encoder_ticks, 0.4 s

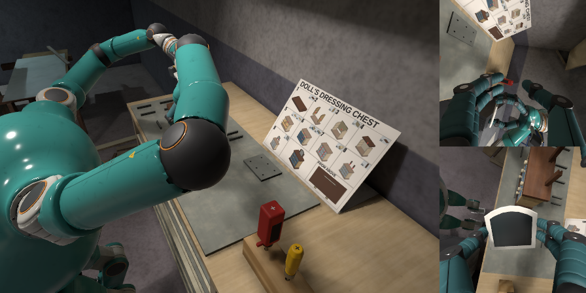R joints 150 70 -88 111 130 -69 56, 420 -28 292, 5 42 -91, 96 24 17, 77, tips 0 -49 145, 12 45 147, -12 46 147. L joints 101 85 -44 111 -57 43 -12, 532 86 353, 36 -86 -36, 21 -31 93, 30, tips 0 24 145, 12 -23 146, -12 -23 147. Torso joints 377. Base. Camera 199 -667 689, 36 71 -60, 89 -45 0
3754,2840,1048,3309,3530,1258,2688,77,0,-49,145,12,45,147,-12,46,147,3197,3015,1549,3316,1402,2532,1912,30,0,24,145,12,-23,146,-12,-23,147,377,0,0,2048

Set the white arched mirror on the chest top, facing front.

3693,2761,995,3086,3564,1312,2862,62,0,-37,145,12,36,146,-12,36,146,3248,2956,1483,3335,1219,2545,1870,30,0,24,145,12,-24,146,-12,-23,147,378,0,0,2048
